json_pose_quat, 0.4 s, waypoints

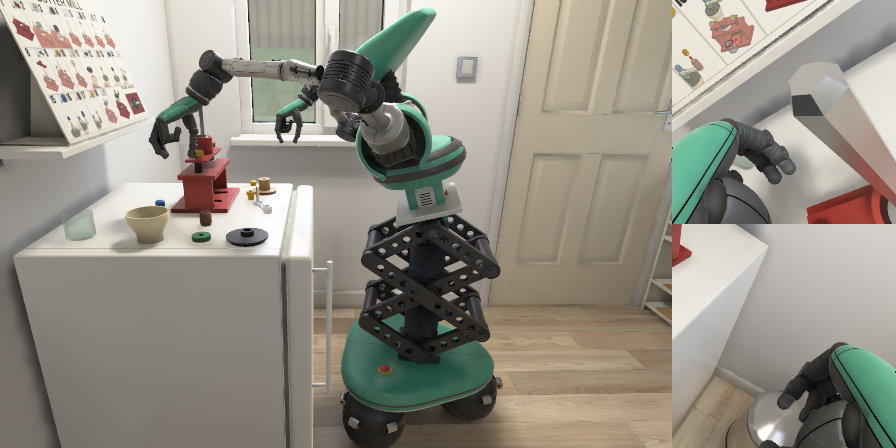R 459 -103 961, -2 15 -99, 98 20 1, 17, tips 15 24 124, 15 70 125, 7 43 74, -10 41 66, -21 39 60. L 601 375 1002, 0 1 -100, -93 -38 0, 43, tips 9 -18 124, 24 -76 126, 6 -76 125, -10 -40 66, -21 -39 60. Base. Camera 57 1367 1219, 15 -93 -35, -99 -16 2
{"right": {"position": [0.459, -0.103, 0.961], "rotation": [0.055, -0.630, -0.773, -0.050], "gripper": 0.017, "thumb": [0.015, 0.024, 0.124], "index": [0.015, 0.070, 0.125], "middle": [0.007, 0.043, 0.074], "ring": [-0.010, 0.041, 0.066], "little": [-0.021, 0.039, 0.060]}, "left": {"position": [0.601, 0.375, 1.002], "rotation": [0.003, -0.830, 0.558, 0.002], "gripper": 0.043, "thumb": [0.009, -0.018, 0.124], "index": [0.024, -0.076, 0.126], "middle": [0.006, -0.076, 0.125], "ring": [-0.010, -0.040, 0.066], "little": [-0.021, -0.039, 0.060]}, "base": [0.000, 0.000, 0.000]}

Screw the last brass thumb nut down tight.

{"right": {"position": [0.459, -0.104, 0.960], "rotation": [0.056, -0.630, -0.773, -0.050], "thumb": [0.015, 0.025, 0.124]}, "left": {"position": [0.605, 0.351, 1.001], "rotation": [0.003, -0.830, 0.558, -0.001], "gripper": 0.038, "thumb": [0.019, -0.023, 0.124], "index": [0.024, -0.077, 0.125]}}
